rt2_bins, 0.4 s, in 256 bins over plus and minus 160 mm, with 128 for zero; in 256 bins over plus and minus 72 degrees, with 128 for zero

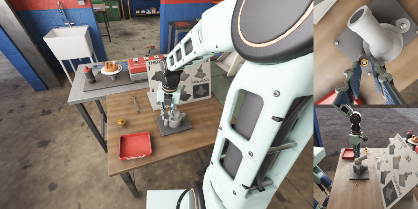R 416 73 958, 0 0 -100, -23 -97 0, 21. Base. Camera 1 133 1459, 71 -1 -71, -2 -100 0

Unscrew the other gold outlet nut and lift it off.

0 129 129 128 128 128 95 215 128 128 128
